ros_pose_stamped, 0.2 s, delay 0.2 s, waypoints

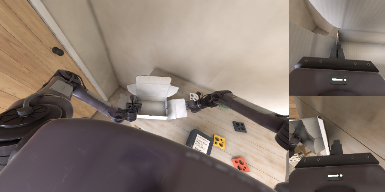R 481 -147 815, -18 63 -76, 21 -73 -65, 0. L 419 203 814, 70 19 -68, 27 -96 0, 2. Base. Camera 116 22 1503, 48 17 -86, 34 -94 0
right_pose: {position: {x: 0.4807, y: -0.1467, z: 0.8149}, orientation: {x: -0.928, y: -0.130, z: 0.051, w: 0.345}}
right_gripper: {position: 0.0000}
left_pose: {position: {x: 0.4194, y: 0.2035, z: 0.8143}, orientation: {x: -0.910, y: -0.123, z: -0.393, w: 0.053}}
left_gripper: {position: 0.0024}
base: {forward: 0.0000, left: 0.0000, turn_left: 0.000}

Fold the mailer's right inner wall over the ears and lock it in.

right_pose: {position: {x: 0.4795, y: -0.1209, z: 0.8275}, orientation: {x: -0.926, y: -0.125, z: 0.052, w: 0.354}}
right_gripper: {position: 0.0400}
left_pose: {position: {x: 0.4217, y: 0.2043, z: 0.8046}, orientation: {x: -0.911, y: -0.115, z: -0.393, w: 0.049}}
left_gripper: {position: 0.0000}
base: {forward: -0.0001, left: -0.0001, turn_left: -0.001}
